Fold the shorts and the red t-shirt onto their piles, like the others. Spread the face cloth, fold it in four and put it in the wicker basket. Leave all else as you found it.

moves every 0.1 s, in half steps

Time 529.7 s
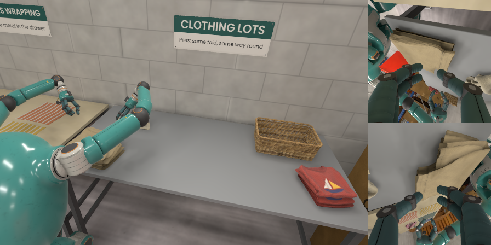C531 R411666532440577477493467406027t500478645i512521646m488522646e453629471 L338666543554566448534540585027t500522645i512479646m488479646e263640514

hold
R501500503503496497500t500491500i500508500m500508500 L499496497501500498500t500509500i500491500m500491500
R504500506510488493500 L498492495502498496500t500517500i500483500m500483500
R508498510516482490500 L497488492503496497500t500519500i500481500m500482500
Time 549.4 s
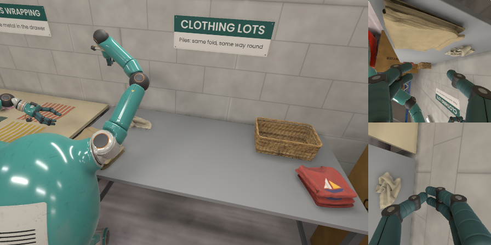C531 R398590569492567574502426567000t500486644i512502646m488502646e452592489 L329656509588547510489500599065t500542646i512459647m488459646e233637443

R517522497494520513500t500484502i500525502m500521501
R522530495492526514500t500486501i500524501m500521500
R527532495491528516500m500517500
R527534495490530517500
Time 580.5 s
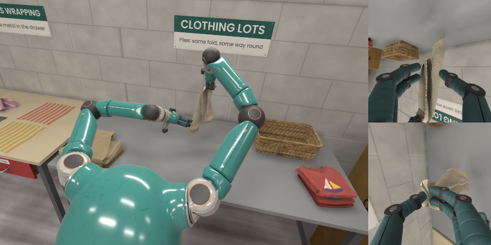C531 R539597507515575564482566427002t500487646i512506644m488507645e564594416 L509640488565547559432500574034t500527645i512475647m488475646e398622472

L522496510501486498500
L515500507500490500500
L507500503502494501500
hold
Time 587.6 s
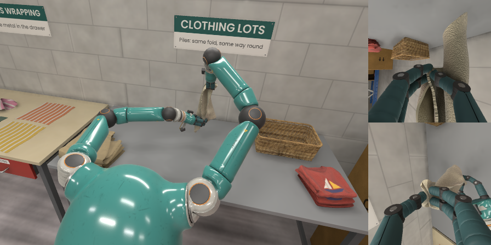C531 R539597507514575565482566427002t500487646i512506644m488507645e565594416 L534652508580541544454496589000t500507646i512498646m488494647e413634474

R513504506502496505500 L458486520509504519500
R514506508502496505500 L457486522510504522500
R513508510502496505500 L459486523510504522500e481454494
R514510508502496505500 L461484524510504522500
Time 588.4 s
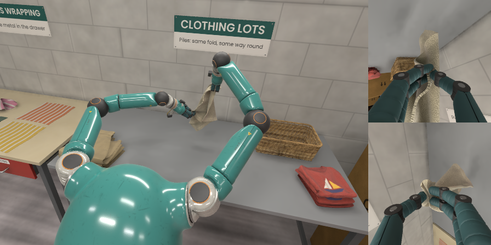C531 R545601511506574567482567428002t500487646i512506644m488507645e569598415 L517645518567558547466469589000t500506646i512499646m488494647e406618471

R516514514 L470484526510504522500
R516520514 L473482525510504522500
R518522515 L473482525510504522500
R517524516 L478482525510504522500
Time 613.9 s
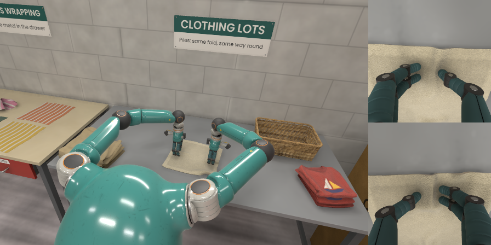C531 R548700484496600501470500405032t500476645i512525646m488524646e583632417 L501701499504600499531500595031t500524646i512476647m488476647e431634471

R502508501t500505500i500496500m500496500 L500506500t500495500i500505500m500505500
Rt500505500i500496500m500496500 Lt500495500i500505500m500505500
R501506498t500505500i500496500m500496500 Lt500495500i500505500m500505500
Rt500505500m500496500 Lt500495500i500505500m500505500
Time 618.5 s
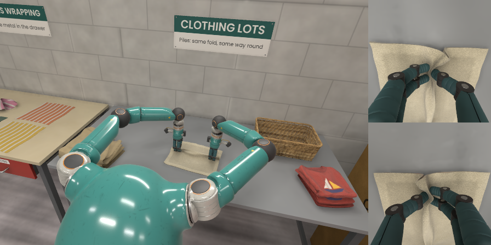C531 R549695484497600503470502405000t500491645i512508644m488506647e584630416 L501695500505600501531497595001t500511645i512492646m488493646e430631471

R500446504509500500500 L498444504506498496500
R502446505510500498500 L499446506508498497500
R502446510511498496500 L498446508511498496500
R503448512512498497500 L499444511513498495500
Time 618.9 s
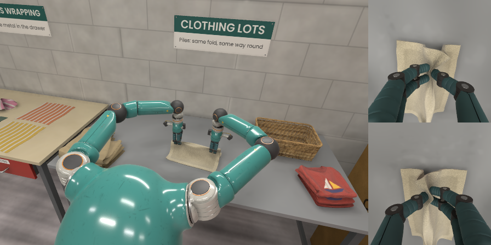C531 R549683486498599511471511405000t500490645i512507644m488506647e585625414 L501683501508599508529490595001t500511645i512493646m488493645e427624470

R503446517512498497500 L500446513513498495500
R503448521512498497500 L501448516513496495500
R504450526513498495500 L502452519514496498500
R505454528513496495500 L503454523514498498500
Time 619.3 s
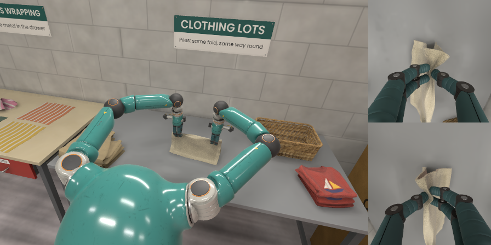C531 R550672491501598521473521406000t500490645i512507644m488505647e584622413 L502672505510598519527479594001t500511645i512493645m488493645e425618469

R504458530515496496500 L502458525515498496500
R505462533518498495500 L503462528518496495500
R508464536520498496500e496486498 L506464531518496495500
R509468539518496495500e493484501 L507468534518498495500
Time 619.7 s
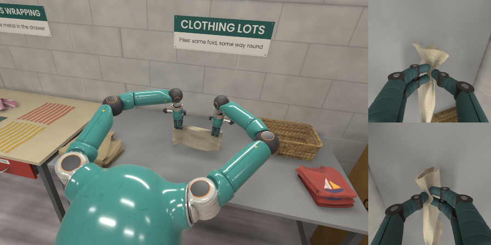C531 R551663499504594534476534409000t500490645i512507644m488505647e583619413 L503663512513594531524466591001t500511645i512493645m488493645e425613468

R509474539515498496500e493494506 L507474534517498497500
R508480536515498496500e494500508 L505478533514498498500
R506486529511498496500 L505484527511498496500
R504492520507498499500 L502492519508498497500
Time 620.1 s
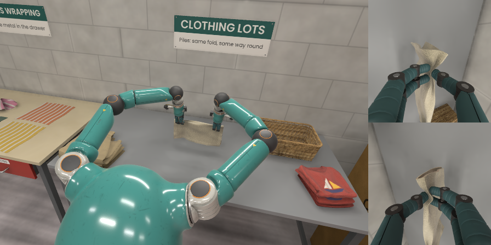C531 R553659506506590542479542412000t500490645i512507644m488505646e581618415 L504659518515590540522457588001t500511645i512493645m488493645e426612467

R501494512504500500500 L502494510
hold
hold
hold
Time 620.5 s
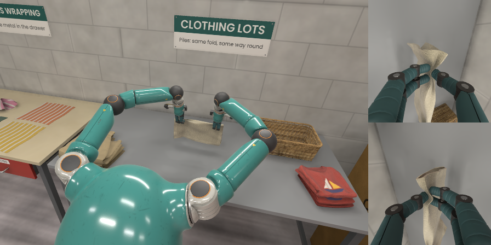C531 R553659507506590543478544413000t500490645i512507644m488505646e581618415 L504659519515590541521456587001t500511645i512493645m488494645e426612467

hold
hold
hold
hold
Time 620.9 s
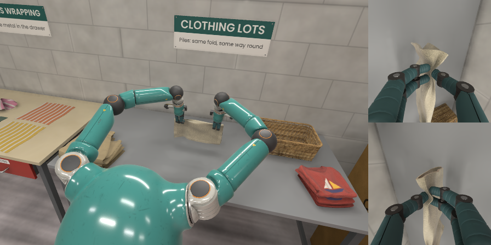C531 R553659507506590543478544413000t500490645i512507644m488505646e581618415 L504659519515590541521456587001t500511645i512493645m488494645e426612467

hold
hold
hold
hold
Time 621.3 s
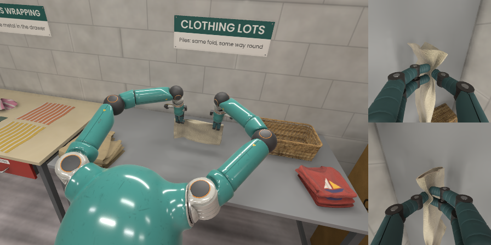C531 R553659507506590543478544413000t500490645i512507644m488505646e581618415 L504659519515590541521456587001t500511645i512493645m488494645e426612467

hold
hold
hold
hold
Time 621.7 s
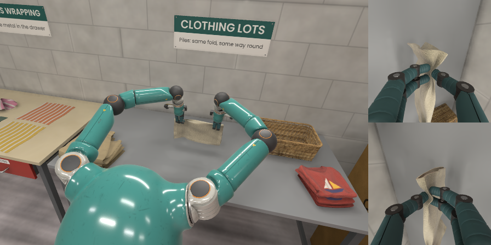C531 R553659507506590543478544413000t500490645i512507644m488505646e581618415 L504659519515590541521456587001t500511645i512493645m488494645e426612467

hold
hold
hold
hold
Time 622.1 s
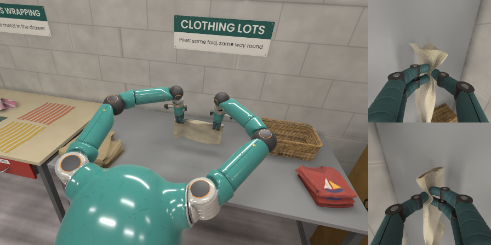C531 R553659507506590543478544413000t500490645i512507644m488505646e581618415 L504659519515590541521456587001t500511645i512493645m488494645e426612467

hold
hold
hold
hold
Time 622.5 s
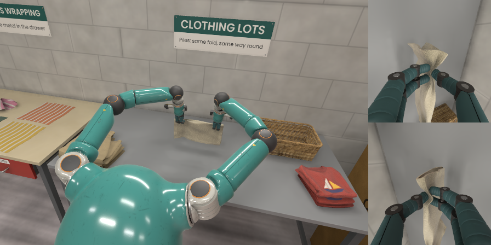C531 R553659507506590543478544413000t500490645i512507644m488505646e581618415 L504659519515590541521456587001t500511645i512493645m488494645e426612467

hold
hold
hold
hold
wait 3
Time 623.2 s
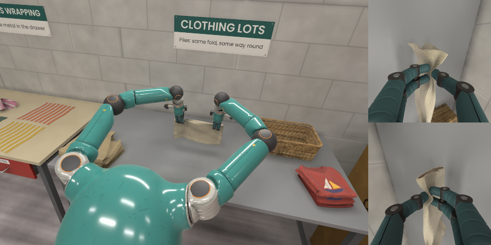C531 R553659507506590543478544413000t500490645i512507644m488505646e581618415 L504659519515590541521456587001t500511645i512493645m488494645e426612467

R501510498503500499500 L498510499503498503500
R499520497505500498500 L499520497508496506500
R499532493507502494500 L501532494513492510500
R498536490510502493500 L500536491514490513500
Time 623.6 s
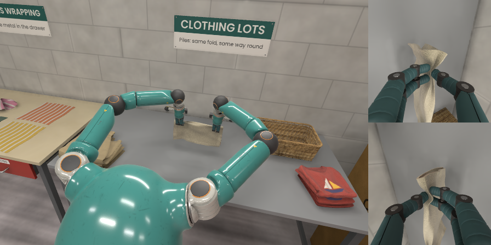C531 R553663507508588546479547414000t500490645i512507644m488505646e583619414 L504663519510588546520453586001t500511645i512493645m488494645e428612467

R497538488511502494500 L498538486515492511500
R496536480511502496500 L498534481514494508500
R493532473511500496500 L495532473512496503500
R493530466511500496500 L491530467511498501500e491492500
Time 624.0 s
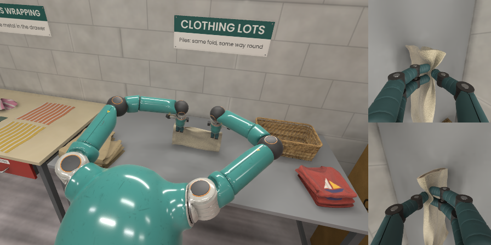C531 R552671503512584553480555419000t500490645i512507644m488505646e586622410 L503670515502583555520445581000t500511645i512493645m488494645e429613466

R492528464510500498500 L490530465512500499500e489490499
R491528461509500500500 L491528463510500498500
R491528463507500499500 L491530463507500499500
R490526465507500499500 L490528465505500498500
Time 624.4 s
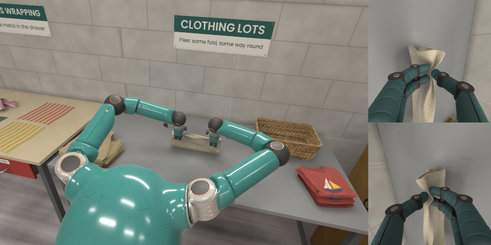C531 R550677495513580559481561423000t500490645i512507644m488505646e591624404 L501677507503579562519439577000t500511645i512493645m488494645e427612467

R492528465507500499500e512502479 L490530465506500496500
R492528464505500498500 L492528465506502496500
R492528465505500498500 L492526465505502498500
R492530465505500498500 L490528465503502497500
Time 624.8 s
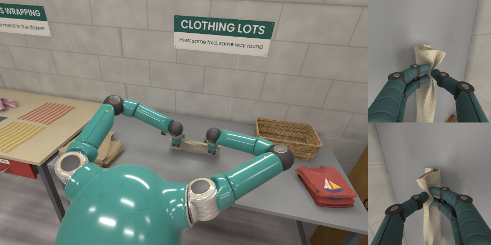C531 R548683487514576563482565426000t500490645i512507644m488505646e593626400 L499683499506576565518435574000t500511646i512493645m488494645e426612467

R492528465504500500500 L492528465504502495500
R492526465504500500500 L491528467502502495500
R492528465 L492528465500502496500
R492528465 L492528465499504497500
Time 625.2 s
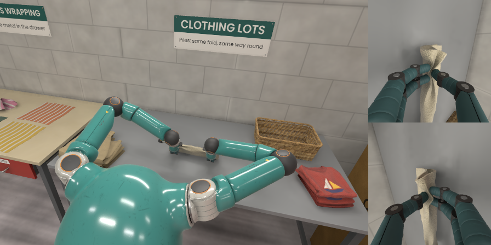C531 R546689480515574565482567428000t500490645i512507644m488505646e595628397 L497689492509574566517433572000t500511646i512493645m488494645e425615468

R493528466 L492528465499504497500
R493528466 L491528467498504495500e499506502
R494524471 L491526472498504495500e499508502
R494520475 L493520477
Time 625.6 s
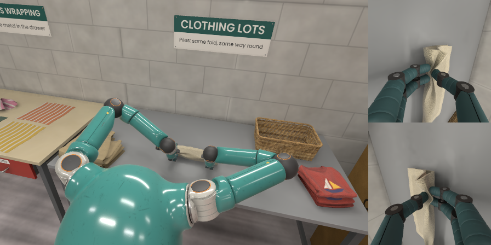C531 R544695472515574565482567428000t500490645i512507644m488505646e596631395 L496695484514574565517433572000t500511646i512493645m488494645e425617469

R495516482e500502500 L495516482499502497500
R497512488e500496500 L498512486
hold
R499502497
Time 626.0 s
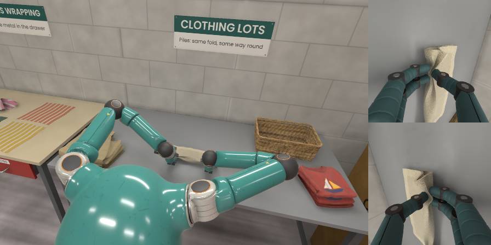C531 R544698470515574565482567428000t500490645i512507644m488505646e596631395 L495698481515575565517433572000t500511646i512493645m488494645e425619469

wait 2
Rt500523487i500487494m500480490 Lt500474485m500516492
Rt500512493i500497498m500492495 Lt500485491i500507496m500506496
Rt500489499i500516502m500515500 Lt500507498i500487501m500487501
Rt500474501i500529503m500531501 Lt500522500i500474502m500477502
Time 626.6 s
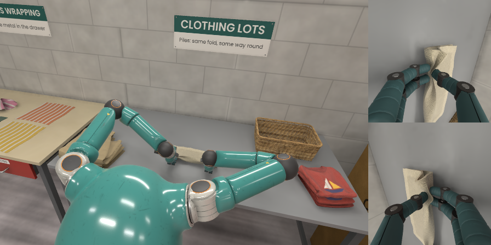C531 R544698470515574565482567428002t500489644i512510644m488507646e596631395 L495698482515574565517433572003t500512645i512492644m488492644e425619469

Rt500470501i500531502m500532501 Lt500526500i500473502m500473502
Rt500476501i500522501m500525500 Lt500521501i500479501m500478501
Rt500489500i500511500m500512499 Lt500509500i500491500m500489500
Rt500497500i500509501m500509500 Lt500502500
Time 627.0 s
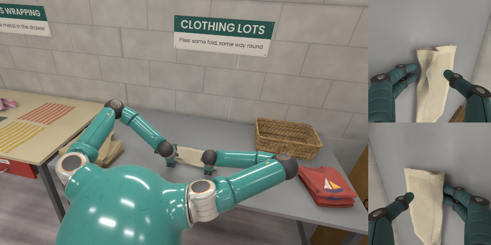C531 R543697470515574566482567428056t500460645i512533646m488533646e596631395 L495697482515574565517433572051t500536645i512468646m488468646e425619469

Ri500509500m500509500 Li500497500
Ri500510500m500510500 Lm500497500
Ri500511501m500510501
Ri500511501m500511501 Li500496501m500496501
Ri500511501 Lm500496501
Ri500512501m500511501 Li500496501
R501508494i500512501m500511501 L499502497i500496501m500496501
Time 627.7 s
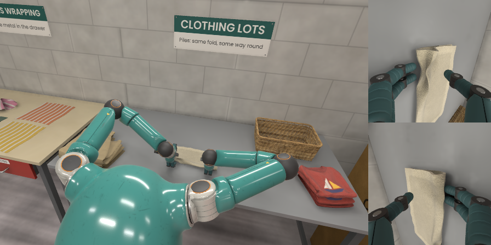C531 R544696470515574566482567428059t500460645i512536646m488536646e596631395 L495697482515574565517433572052t500536645i512467647m488467646e425619469

R498504481i500513501m500512501 L498498486i500495500m500495500
R494498471496500500500 L495492473
R493484468492496498500i500512500 L490476469493502501500i500496500m500496500
R495468472486494498500i500509500m500508500 L486460472486500502500i500500501m500500501
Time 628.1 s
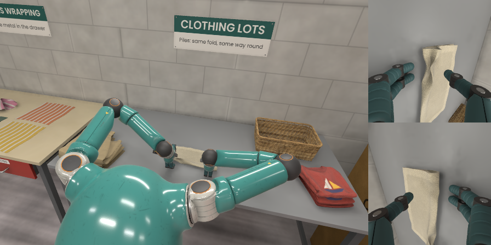C531 R542694464514577563484564425069t500460645i512546647m488546647e597629393 L493694476515577562518436575056t500536645i512463647m488463647e424617469

R497454483477492496500i500500499m500499500 L482452481480498504500i500502500m500502500e468458492
R496452494474488495500i500493500m500493500 L480452491478500505500i500503500m500503500
R496464500479482493500i500491500m500492500 L479460497482500505500
R496478505484478493500 L478472501489500504500
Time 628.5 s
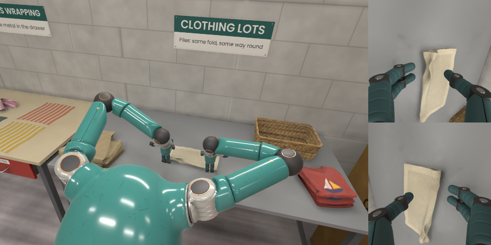C531 R541685463511585551495551414064t500460645i512541647m488541647e596623391 L488684474512585551520447583054t500536645i512465647m488465647e416609468

R495484511484476493500 L476476504492500503500
R493488515484474491500i500498500 L473478505493500501500
R490490517486474492500 L472480505493500501500
R489490519486474492500 L470482504492500503500
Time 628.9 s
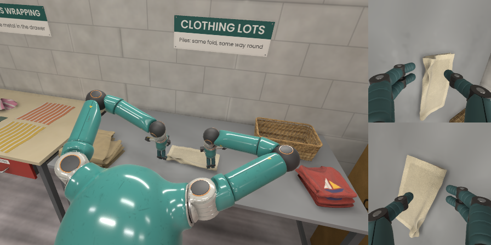C531 R540682466508590542515541410062t500460646i512539647m488539647e594621395 L482680474511588546521452585054t500536645i512465647m488465647e408607467

R490490522486474492500 L469484506492500503500
R489492524486474492500 L469486506493500501500
R487494523486474492500 L467488505493500501500
R487496523484474491500 L467488505492500503500
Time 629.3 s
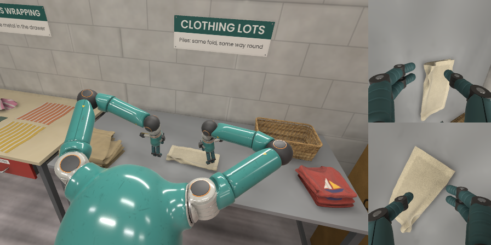C531 R537681470506594534536529411062t500460646i512539647m488539647e591620402 L475677475510591541522458588054t500536645i512465647m488465647e399606466

R487496523484474491500e477492536 L467488505492500503500e465492491
R487498523485474493500e478492534 L469488506493500501500e463492490
R488498521487474494500 L469486506493500501500
R488500521489472495500 L469488506493498501500
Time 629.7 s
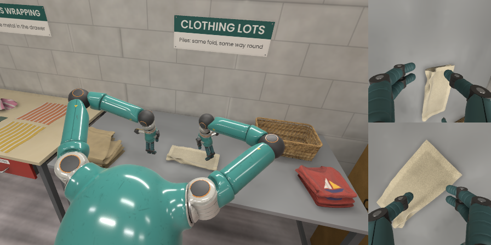C531 R534680475505597524555517418062t500460646i512539647m488539647e586619409 L468674476509593536522463590054t500536645i512465647m488465647e391605464

R488502521490472498500 L469488506495498502500
R488502521490472498500 L469488506495500502500
R489502519490472498500 L467488505
R488502521489470499500 L466490507495500502500
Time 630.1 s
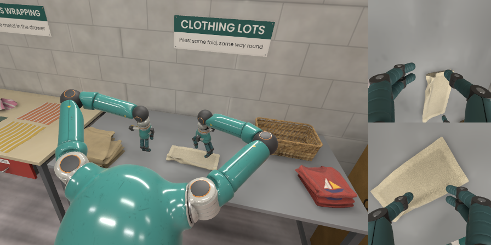C531 R531681479503598517571510431062t500460646i512539647m488539647e582620415 L461671478508594533522466591054t500536645i512465647m488465647e383605462

R488502521489470499500 L466490507495500502500
R488502521490472498500 L468490507495500502500
R486502522490472498500 L468490507
R486504522489470499500 L468490507496500500500
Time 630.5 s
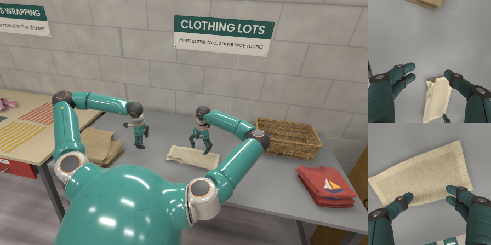C531 R528681484501600509585505448062t500460646i512539647m488539647e577622421 L454669479507595529523470593054t500536645i512465647m488465647e376606460

R486506522491470500500 L466490507495500502500
R487506523492472498500 L465490508495500502500e471498482
R488506521492476498500e471498524 L471492506
R490504517492480498500e476500520 L475494506497500501500
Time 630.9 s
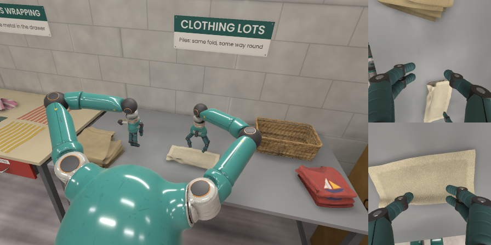C531 R526682488500600503594501466062t500460646i512539647m488539647e571623427 L447667481507596526523473593054t500536645i512465647m488465647e370606456

R492502514495484498500 L480496504
R494506508496488498500 L488500503497500501500
L493498501
hold
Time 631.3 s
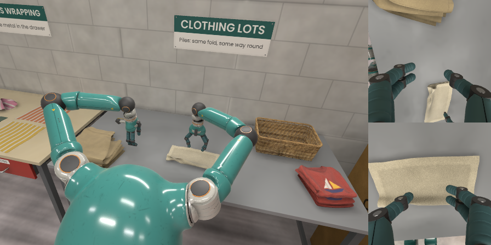C531 R525683490501600500596499473062t500460646i512539647m488539647e568624430 L444667481506597525523474594054t500536645i512465647m488465647e367606455

L500500500
hold
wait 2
R497508501
R496520500
